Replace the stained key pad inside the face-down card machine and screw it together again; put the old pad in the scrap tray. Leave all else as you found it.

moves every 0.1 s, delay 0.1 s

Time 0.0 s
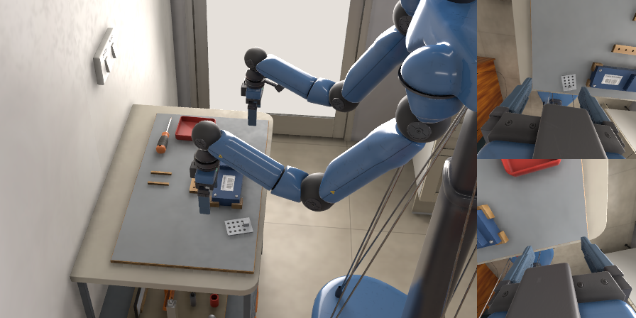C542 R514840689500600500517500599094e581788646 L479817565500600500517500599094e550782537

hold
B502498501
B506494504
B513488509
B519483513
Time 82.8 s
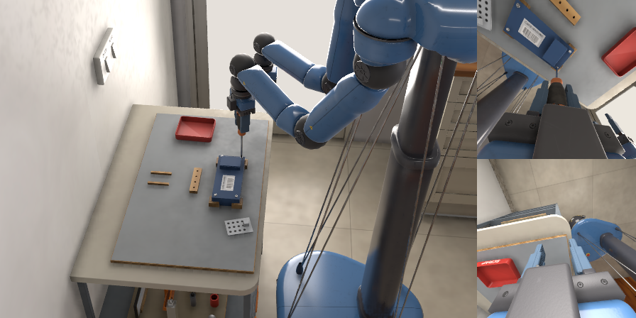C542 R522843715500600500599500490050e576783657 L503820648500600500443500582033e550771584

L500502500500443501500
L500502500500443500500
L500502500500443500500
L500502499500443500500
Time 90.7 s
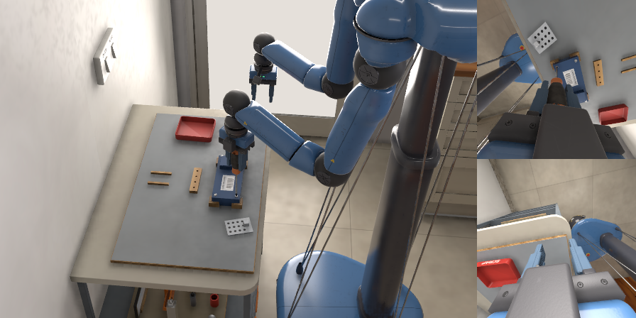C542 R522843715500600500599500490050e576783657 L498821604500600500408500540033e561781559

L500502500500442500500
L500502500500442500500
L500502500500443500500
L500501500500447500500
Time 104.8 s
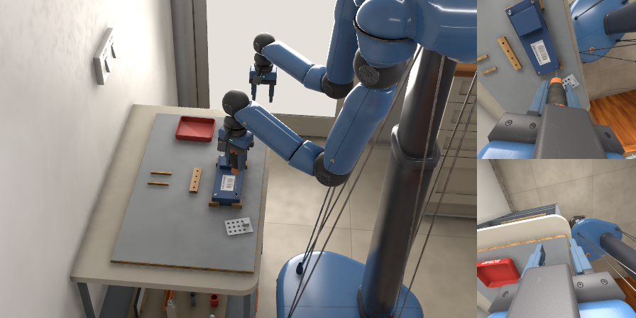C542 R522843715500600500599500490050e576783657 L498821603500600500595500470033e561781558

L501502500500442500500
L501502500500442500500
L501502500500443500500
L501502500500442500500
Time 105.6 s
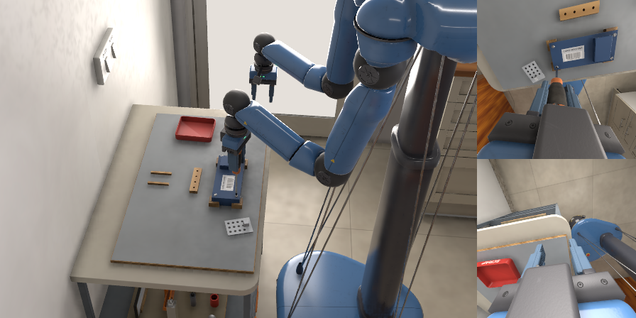C542 R522843715500600500599500490050e576783657 L499821604500600500524500597033e561781558

L500502500500442501500
L500502500500443500500
L500502500500442500500
L500502500500442500500
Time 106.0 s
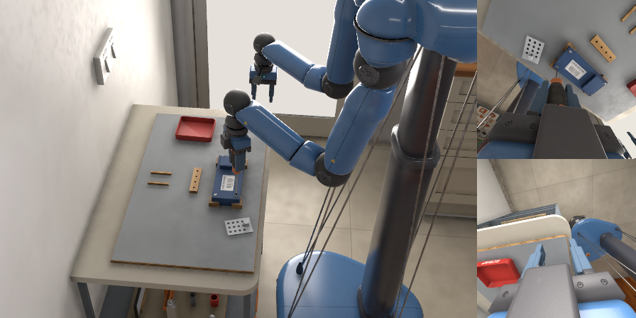C542 R522843715500600500599500490050e576783657 L499820604500600500433500574033e561781558

L499502500500442500500
L499502500500442500500
L500502500500443500500
L500502500500443500500
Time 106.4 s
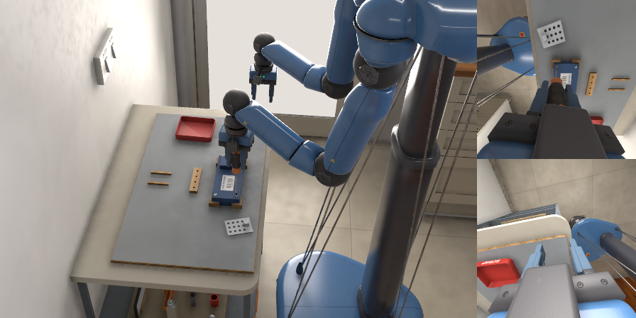C542 R522843715500600500599500490050e576783657 L498820604500600500400500507033e561781559

L500502500500442500500
L499501500500446500500
L500498500500466500500
L500495500500491500500
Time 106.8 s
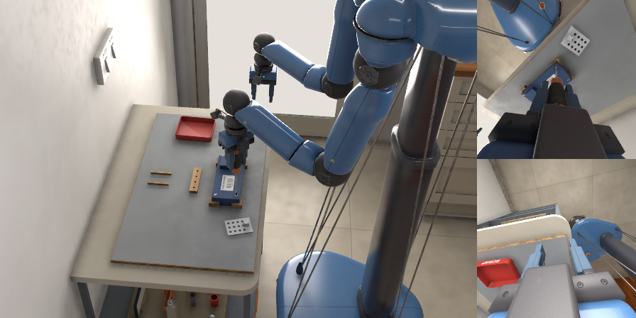C542 R522843715500600500599500490050e576783657 L498820604500600500425500434033e561781559

L500495500500522500500
L501497500500545500500
L501499500500554500500
L501500500500556500500
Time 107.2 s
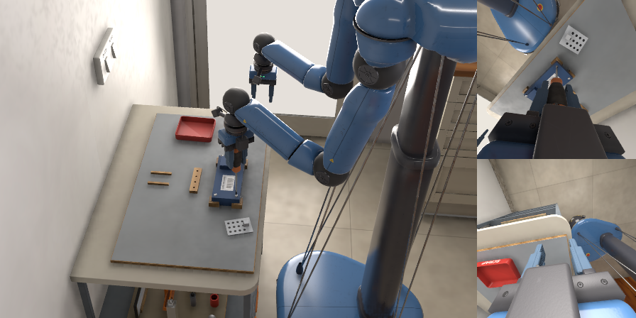C542 R522843715500600500599500490050e576783657 L498819604500600500402500481033e561781559

L501500500500557500500
L501500499500557500500
L501499499500556500500
L500499499500556500500
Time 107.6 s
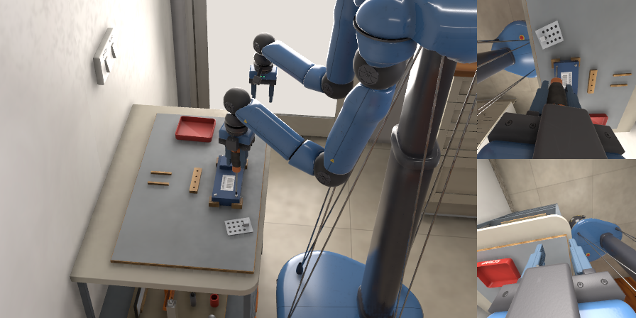C542 R522843715500600500599500490050e576783657 L499819604500600500416500554033e561781559

L500500499500556500500
L500500499500557500500
L501500500500557500500
L500499500499556500500
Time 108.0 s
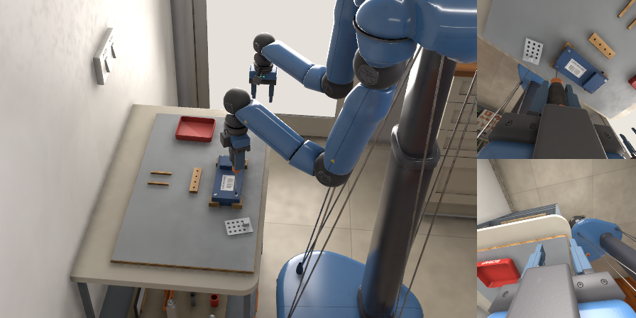C542 R522843715500600500599500490050e576783657 L499819604500600500487500599033e561781558

L500499499499557500500
L500500499500557500500
L500500499500556500500
L499499500500556500500
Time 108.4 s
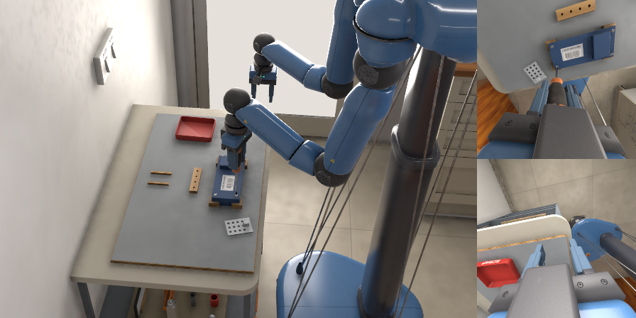C542 R522843715500600500599500490050e576783657 L499819603500600500575500566033e561781558

L499499500500557500500
L499500500500557500500
L500500500500556500500
L500499500500556500500
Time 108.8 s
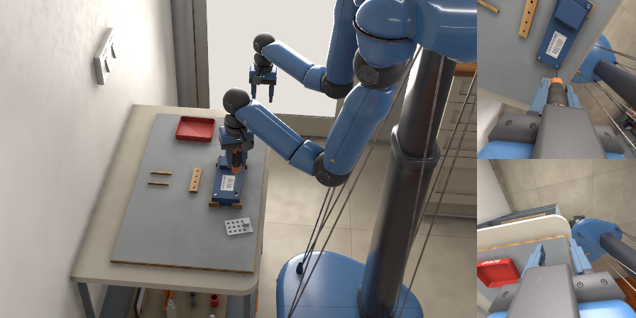C542 R522843715500600500599500490050e576783657 L498819603500600500600500496033e561781559

L500499500500557500500
L499500501500553500500
L499504500500532500500
L500506500500511500500
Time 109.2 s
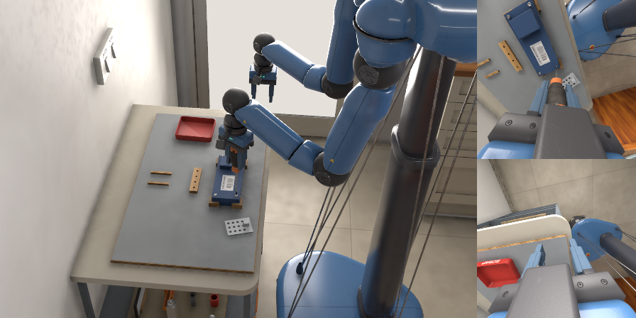C542 R522843715500600500599500490050e576783657 L498820603500600500566500425033e561781559

L501504500
hold
hold
hold
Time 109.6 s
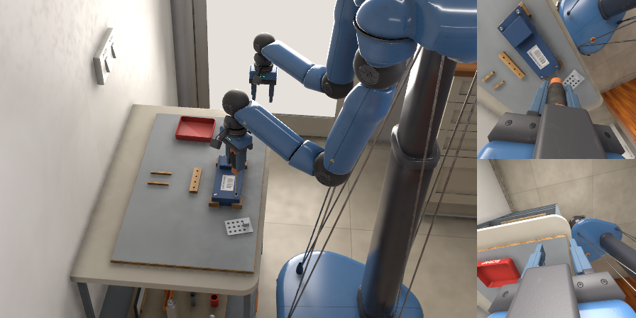C542 R522843715500600500599500490050e576783657 L498820603500600500564500423033e561781559

L500502499500476500500
L500502499500451500500
L501502499500443500500
L501502499500443500500
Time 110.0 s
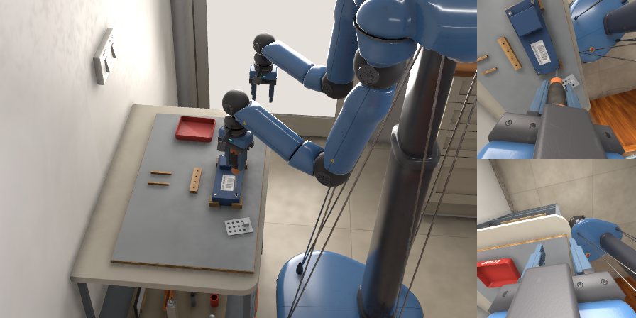C542 R522843715500600500599500490050e576783657 L498820603500600500596500470033e561781559

L501502500500442500500
L501502500500442500500
L501502500500442500500
L501502500500442500500
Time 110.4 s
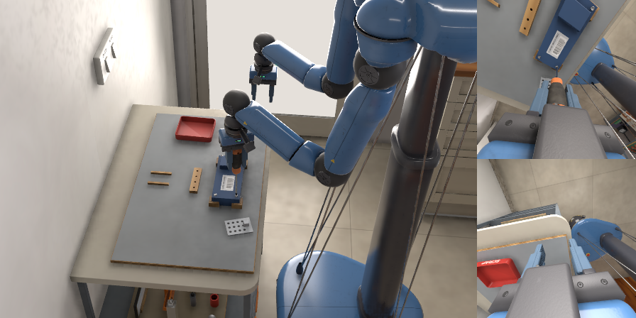C542 R522843715500600500599500490050e576783657 L498820603500600500584500554033e561781558

L501502500500443500500
L501502500500443500500
L500502500500442500500
L500502500500442500500
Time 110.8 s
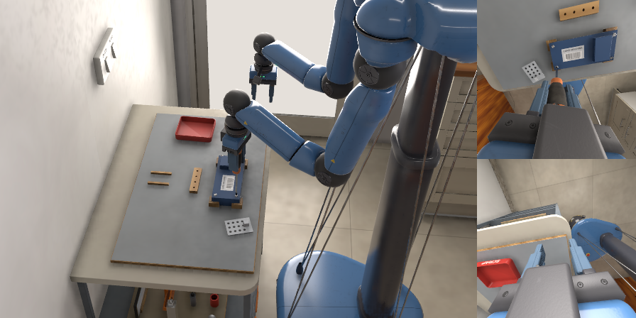C542 R522843715500600500599500490050e576783657 L499820604500600500514500599033e561781558

L500502500500442500500
L500502500500442500500
L500502500500442500500
L500502501500442500500
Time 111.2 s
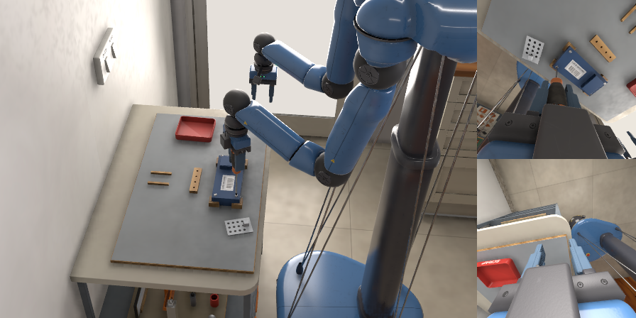C542 R522843715500600500599500490050e576783657 L499820604500600500433500574033e561781558

L500502501499442500500
L500502500500443500500
L500502500500443500500
L499502500500442500500
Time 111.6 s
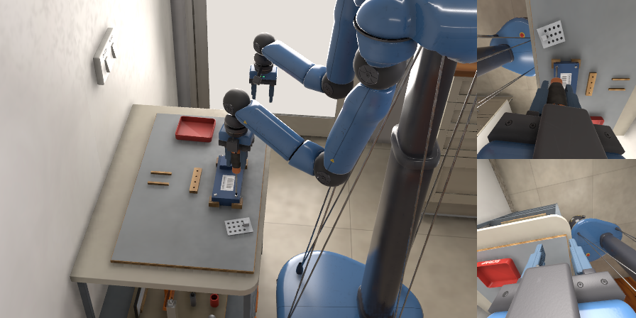C542 R522843715500600500599500490050e576783657 L498820604500600500400500508033e561781559

L499502499500442500500
L500501499500446500500
L500498500500466500500
L500495500500492500500
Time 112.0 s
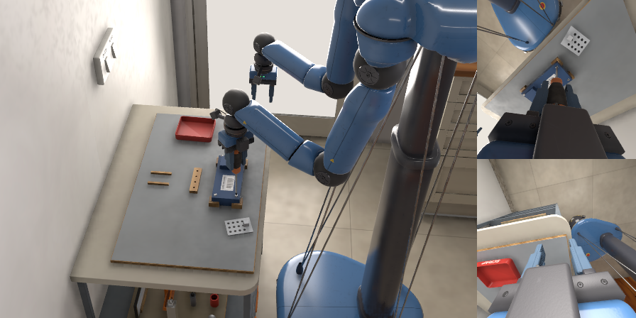C542 R522843715500600500599500490050e576783657 L498820604500600500427500432033e561781559

L501495500500522500500
L501497500500545500500
L501499500500554500500
L501500500500556500500
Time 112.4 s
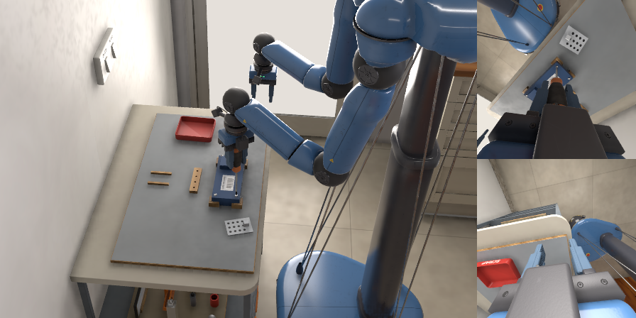C542 R522843715500600500599500490050e576783657 L498819604500600500402500481033e561781559

L501500500500557500500
L501499500500557500500
L501499499500557500500
L501500499500556500500
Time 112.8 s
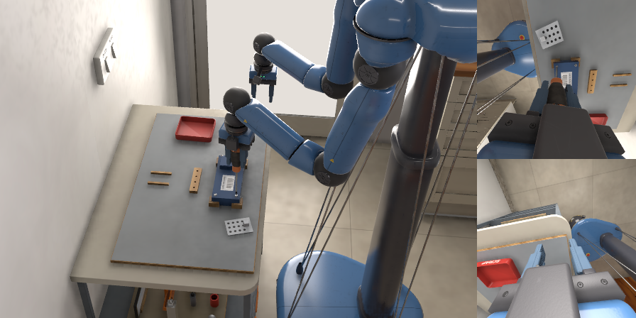C542 R522843715500600500599500490050e576783657 L499819604500600500416500554033e561781559

L500500499500556500500
L500500499500556500500
L500500499500557500500
L500499499500557500500
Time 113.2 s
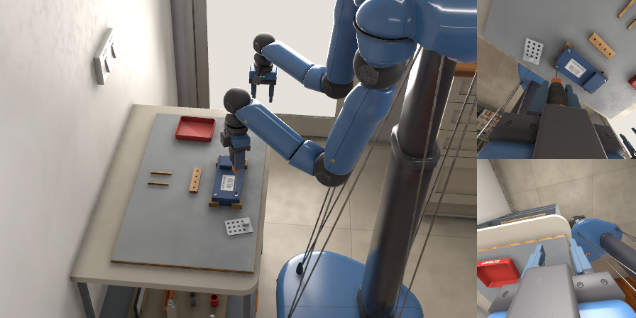C542 R522843715500600500599500490050e576783657 L499819603500600500498500600033e561781558

L500499499500556500500
L500500500500556500500
L500500500500557500500
L499499500500557500500
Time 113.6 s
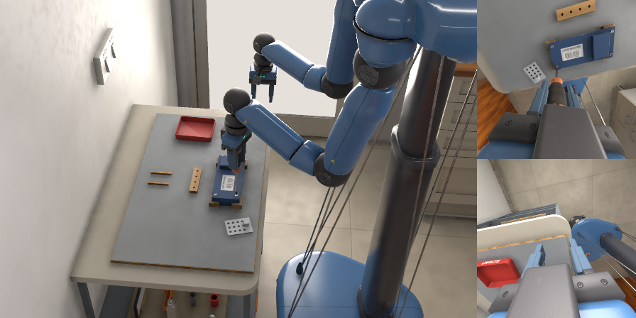C542 R522843715500600500599500490050e576783657 L499819603500600500567500574033e561781558

L499499499500557500500
L499500499500556500500
L500500500500556501500
L500499501500557501500
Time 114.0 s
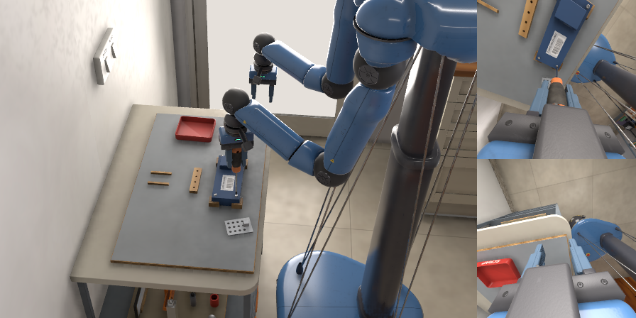C542 R522843715500600500599500490050e576783657 L498819603500600500600500497033e561781558

L500499501500557500500
L499500500500552500500
L499504500500532500500
L500506500500511500500
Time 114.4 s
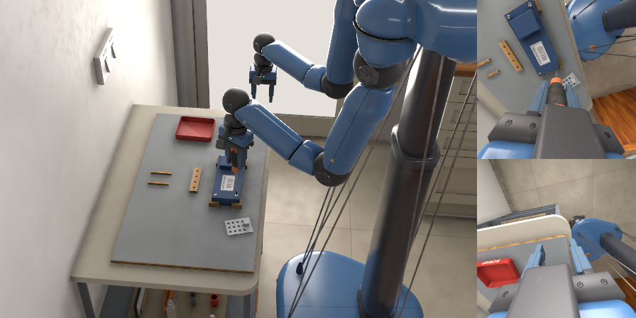C542 R522843715500600500599500490050e576783657 L498820603500600500566500425033e561781559

L501504500
hold
L500502500500500500500
L500502500
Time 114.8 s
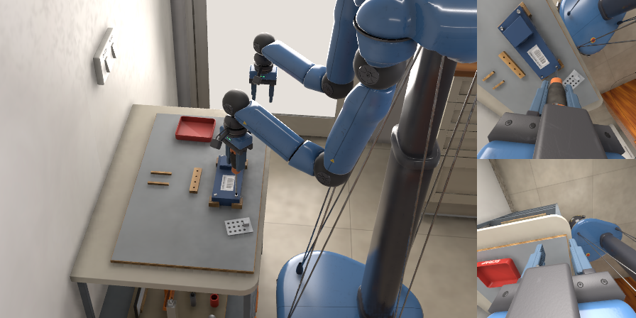C542 R522843715500600500599500490050e576783657 L498820603500600500564500423033e561781559

L500502500500496500500
L500502500500475500500
L501502499500453500500
L501502499500443500500
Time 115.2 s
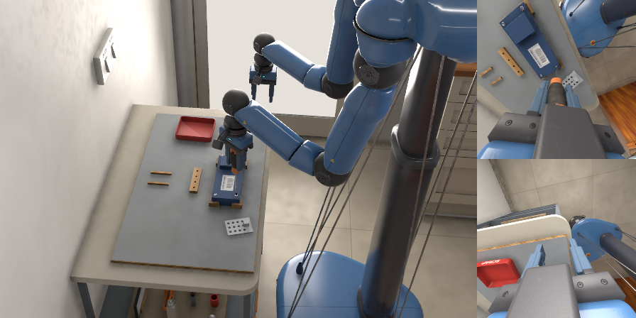C542 R522843715500600500599500490050e576783657 L498820603500600500582500442033e561781559

L501502499500442500500
L501502500500441500500
L501502500500441500500
L501502500500441500500
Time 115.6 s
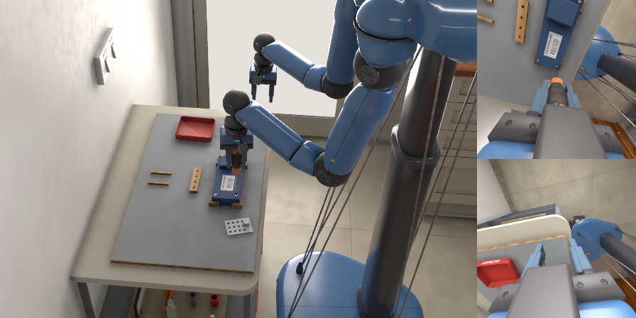C542 R522843715500600500599500490050e576783657 L498820603500600500597500526033e561781558

L501502500500441500500
L501502500500441500500
L500502500500441500500
L500502500500441500500
